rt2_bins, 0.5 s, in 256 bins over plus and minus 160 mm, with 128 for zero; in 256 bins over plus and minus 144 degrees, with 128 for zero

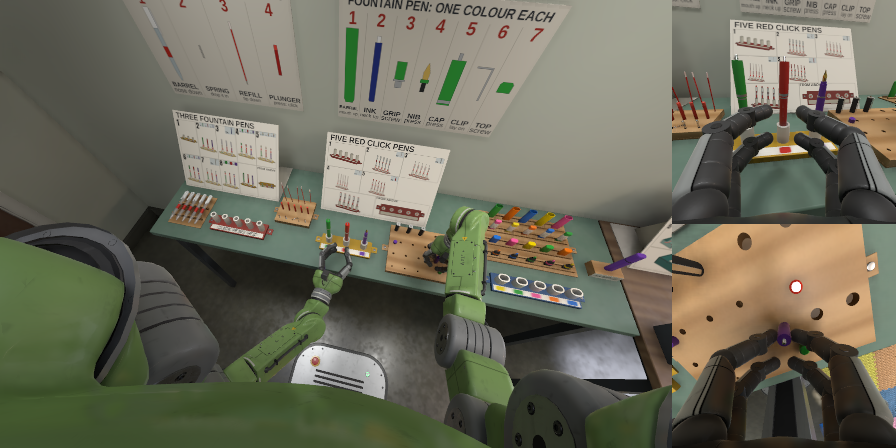R 502 -247 32, 0 0 -100, -38 -93 0, 12, tips 19 -13 147, 18 15 147, -18 12 146, -18 -12 146. L 457 80 64, 99 -15 -2, -15 -99 0, 25, tips 18 20 147, 18 -21 146, -18 -20 146, -18 21 147. Base. Camera 99 15 839, 51 11 -85, 22 -98 0

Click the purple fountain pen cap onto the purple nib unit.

0 128 128 135 128 128 128 255 128 135 125 128 121 125 128 120 125 128 136 125 128 128 128 128 128 128 205 128 128 128 128 128 128 128 128 128 128 128 128 128 128 128
